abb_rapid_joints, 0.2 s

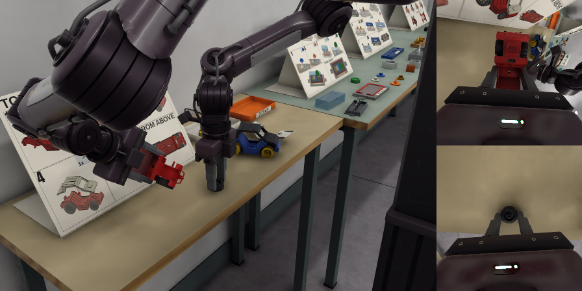R joints 31 10 -74 68 -59 -52 113, 346 14 20, 0 0 -100, 17 -98 0, 36. L joints 11 44 -33 78 -66 10 87, 390 172 116, 0 -76 -65, 0 -65 76, 49. Torso joints 916. Base. Camera -191 672 536, 56 -70 -45, -78 -62 -2
T_ROB_R: MoveAbsJ [30.9,9.9,-74.0,67.9,-58.7,-51.5,113.5], vmax, fine, tool0;
T_ROB_R: g_MoveTo 36.2;
T_ROB_L: MoveAbsJ [11.5,44.5,-33.0,77.7,-65.9,9.9,87.1], vmax, fine, tool0;
T_ROB_L: g_MoveTo 49.2;
Set_torso [916.1];
Set_base [0.0,0.0,0.0];

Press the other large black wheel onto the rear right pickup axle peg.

T_ROB_R: g_MoveTo 20.5;
T_ROB_L: MoveAbsJ [11.1,44.6,-32.8,77.9,-65.6,10.0,86.9], vmax, fine, tool0;
T_ROB_L: g_MoveTo 32.5;
Set_base [-0.2,0.0,0.0];
